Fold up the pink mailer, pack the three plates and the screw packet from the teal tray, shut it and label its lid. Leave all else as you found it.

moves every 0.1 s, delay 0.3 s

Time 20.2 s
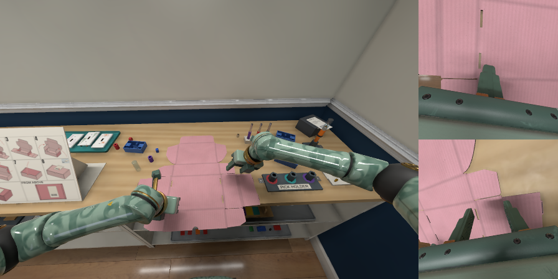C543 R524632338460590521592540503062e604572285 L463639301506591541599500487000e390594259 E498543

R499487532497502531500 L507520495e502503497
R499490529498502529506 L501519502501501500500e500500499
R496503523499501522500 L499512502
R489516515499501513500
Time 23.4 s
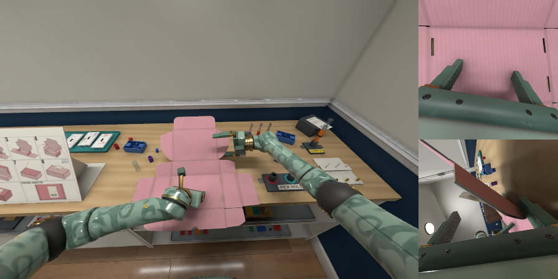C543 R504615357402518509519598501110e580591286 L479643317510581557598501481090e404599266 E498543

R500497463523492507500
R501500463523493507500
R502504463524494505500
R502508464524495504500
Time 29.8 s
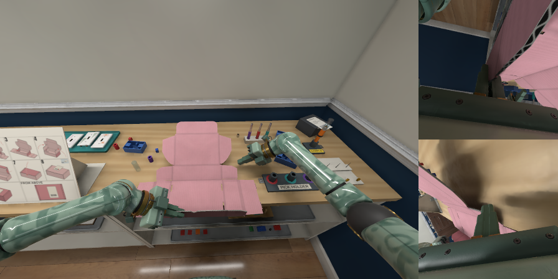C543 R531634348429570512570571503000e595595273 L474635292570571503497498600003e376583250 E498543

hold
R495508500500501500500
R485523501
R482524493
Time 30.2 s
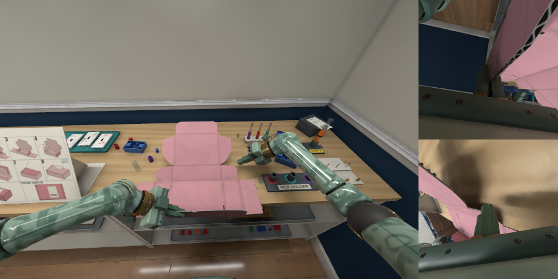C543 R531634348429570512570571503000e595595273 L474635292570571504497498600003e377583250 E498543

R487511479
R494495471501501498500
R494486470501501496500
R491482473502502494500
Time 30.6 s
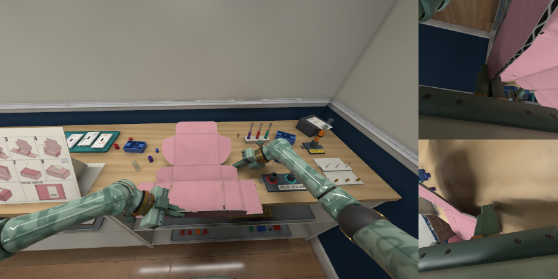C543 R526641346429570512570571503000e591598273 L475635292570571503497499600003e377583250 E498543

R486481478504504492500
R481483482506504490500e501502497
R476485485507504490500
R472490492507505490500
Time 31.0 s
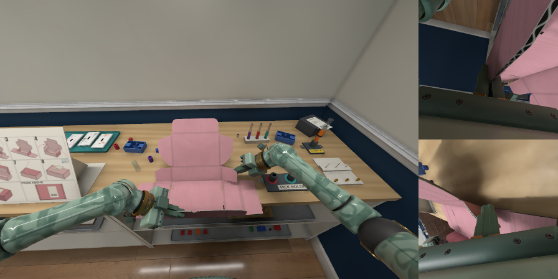C543 R523635335435574517576565502000e599598266 L474635292570571503496499600003e377583250 E498543

R470495501508505489500
R470501507507504490500
R471507512506503492500
R474515514505502494500
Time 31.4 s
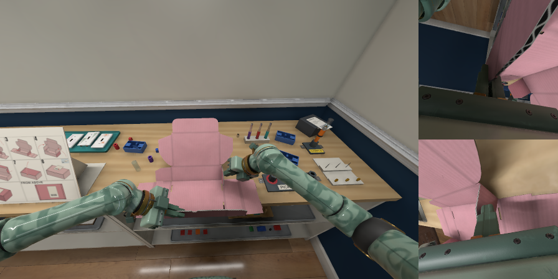C543 R512629330449581530585552503000e596600267 L474635292570571504496498600003e377583250 E498543

R479521516
R486519512
R494509506500500500500
R501496489498499502500
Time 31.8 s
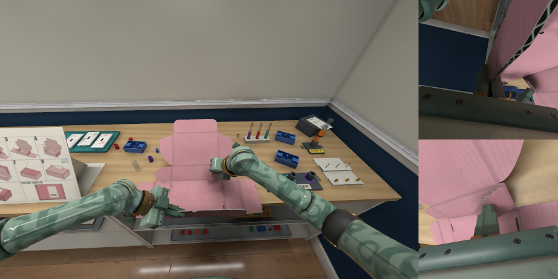C543 R500634335460583539591542503000e582603273 L475635292570571504496498600003e377583250 E498543

R507483467494497505500
R514474456493496506500
R522469459494497505500
R530472466494497505500
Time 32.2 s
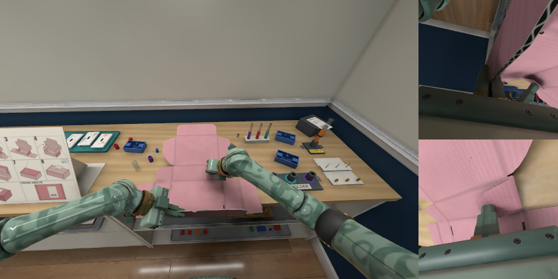C543 R498635334458583537590544503000e578604273 L475635292570571504496498600003e377583250 E498543

R539480471493496507500
R546487472491494510500
R548491472490493511500
R542495469490493511500
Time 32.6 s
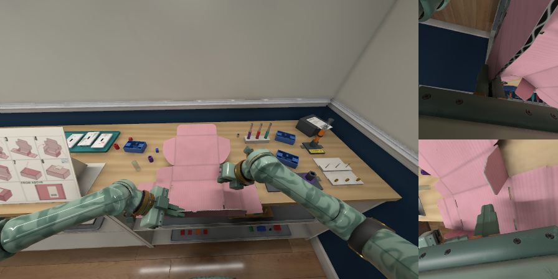C543 R509623317449582527585552503000e593601267 L475635292570571504496498600003e377583250 E498543

R529501463492494510500e534480461
R513510458494495508500e521490462
R497521456496497505500e509501466
R491533465498499503500e498511471
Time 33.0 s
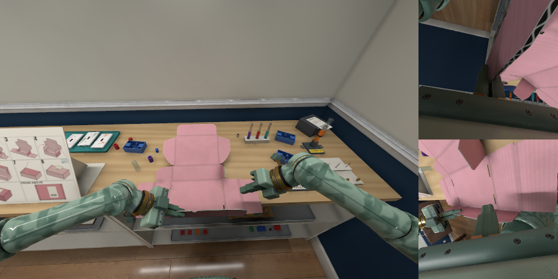C543 R526620306437576513577563503000e615591253 L474635292570571504496498600003e376583250 E498543

R492544481499499502500e490518477
R496539502
R499520522
R497504533499499496500
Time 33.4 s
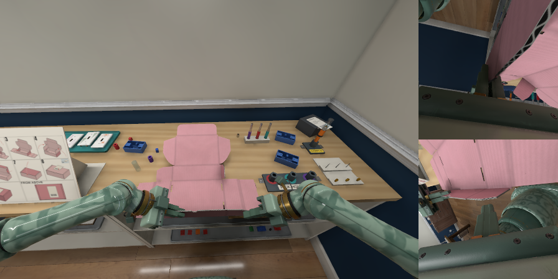C543 R527631288429571506571571502000e620590238 L475635292570571504496498600003e377583250 E498543

R492499534498498492500
R485498530497497489500 L500501499499500500500
R478498524496497488500
R473498517496497488500
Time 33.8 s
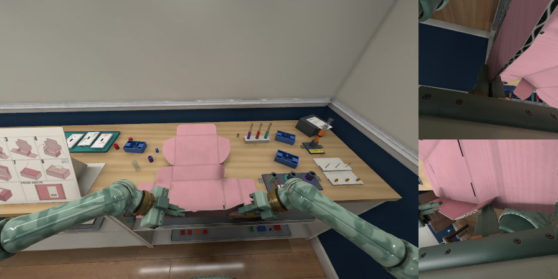C543 R525640298432573503573568503000e613597241 L475635292570571504496498600003e376584250 E498543

R469499509495497488500
R468499500495497489500
R469499491495497490500
R472499482496498493500e474504515
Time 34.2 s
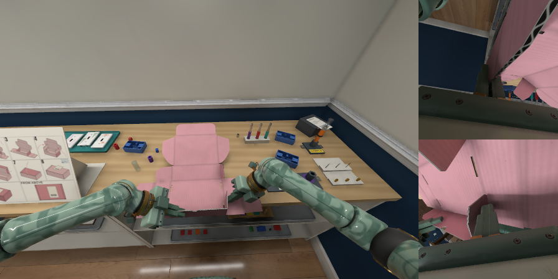C543 R514639307446584495584554503000e601599261 L475635292570571505495498600003e377584250 E498543

R476500474498499496500e482507503
R484501476e491506498
R493500488e497503498
R502489503503501503500e506499498
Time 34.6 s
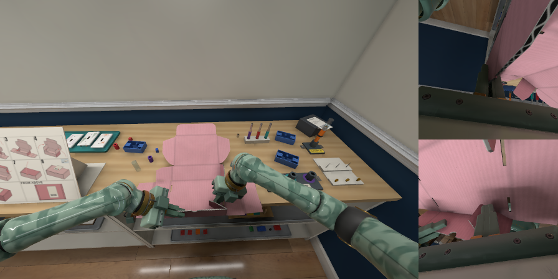C543 R501639302458590487590543503000e588600273 L475635292570571504496498600003e377583250 E498543

R509469517508504508500e518493497
R517459525510505507500e523487500
R522463524508504501500
R520473520509503493512
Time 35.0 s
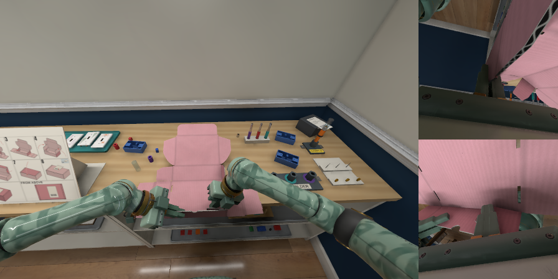C543 R500636299456589491589545503000e587601272 L475635292570571504496499600003e377583250 E498543

R514485515515504484500
R510492513519506479521
R508493512521507478500
R506493520513505480507
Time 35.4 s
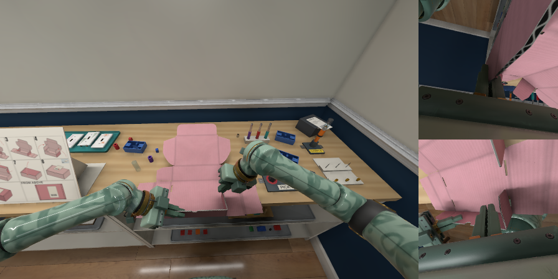C543 R508622309459591508591541505012e594594275 L475635292570571504496498600003e377584250 E498543

R503495532496502485500
R501498542483500489506e471478527
R501499548477499492500e465477526
R500499537481499495500
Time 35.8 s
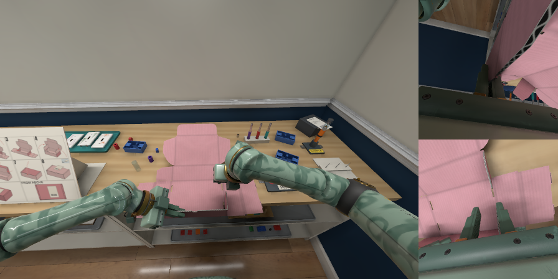C543 R511619317489595530599511503030e587587286 L475635292570571504496498600003e377584251 E498543

R500499517491499498500
L500500500
R500500499500500500500
hold
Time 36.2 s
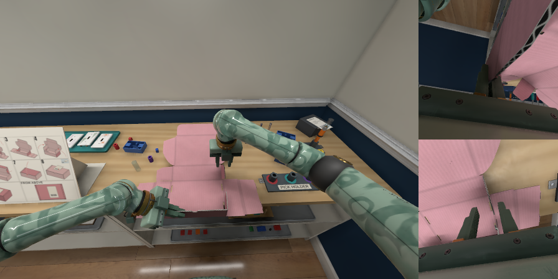C543 R511619334500600502600500503036e574578296 L475635292570571504496499600003e377584250 E498543

hold
R500509500498500500500
R500518501496500500497
R500521501495500500500
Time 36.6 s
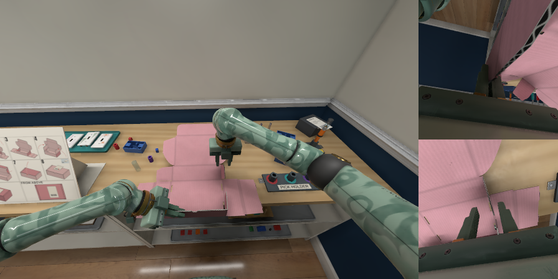C543 R511619334500600502600499503036e573577297 L475635292570571504496499600003e377584250 E498543

R500521502495499500500
R500521502495499500500
R500519501495500500500
R499511500
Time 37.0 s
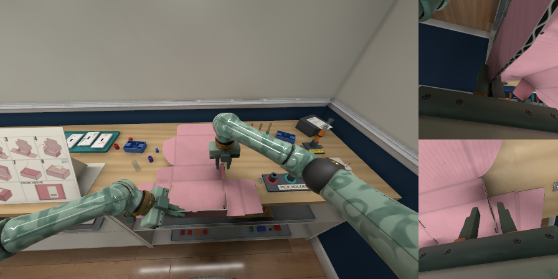C543 R511626334501600495600500504033e571579296 L475635292570571504496499600003e377584250 E498543

R500503500500500500483
hold
hold
hold
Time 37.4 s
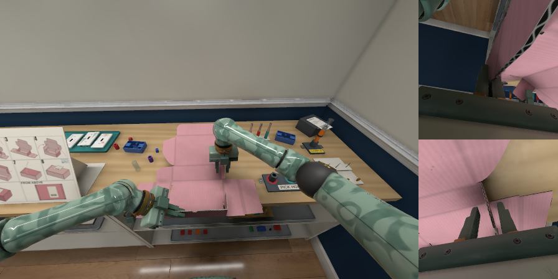C543 R511633335501599490600500504033e567582295 L475635292570571504496499600003e377584250 E498543

R500500500500500500484
hold
R500500499502500500500
R501501496512500500500e513512491
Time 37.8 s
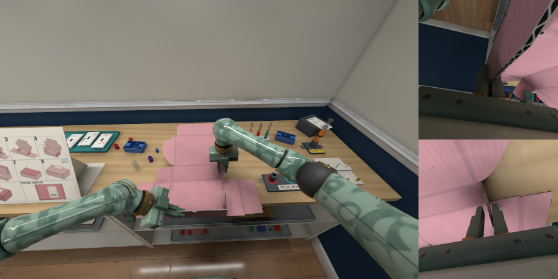C543 R511633335501600490600500504016e567582295 L475635292570571504496499600003e377584250 E498543

R501501491523500500500
R502502488527500500500
R502503487527499500500
R502505488527499500500
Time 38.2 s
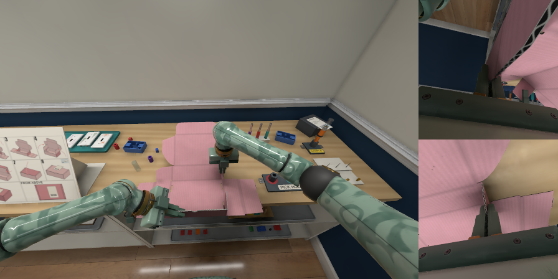C543 R511633334500600503600500504002e570584293 L475635292570571504496498600003e377584250 E498543

R501507489526499500500 L500499500
R501509490525500500500
R502511490524500500500
R502512490524500500500 L500500499
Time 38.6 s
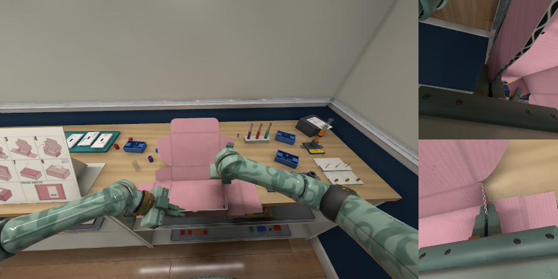C543 R511633329498589545600500504002e580593284 L475635292571570504496498600003e377584250 E498543

R502512490523500499500
R502509493513500499500
hold
hold
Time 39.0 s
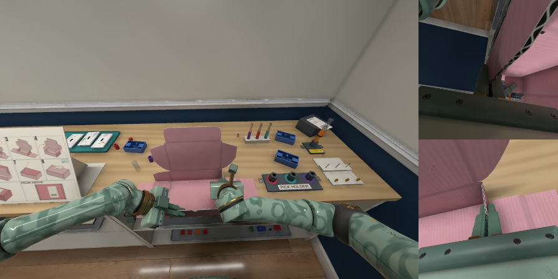C543 R511636325496564577600501504002e585600275 L475634292571570505495498600003e377584250 E498543

hold
L500499500499501500537
hold
hold
hold
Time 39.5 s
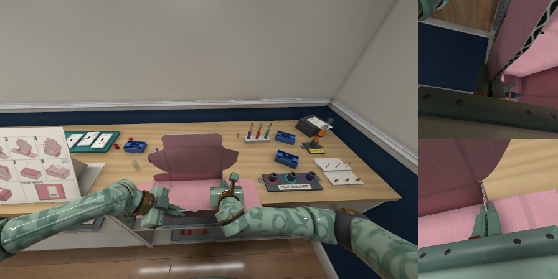C543 R511636324496559581600501504002e586601272 L475635292571571504496498600003e377584250 E498543

L490491500
L474475499500499500500
L468471497505503501500
L475482495513511502500
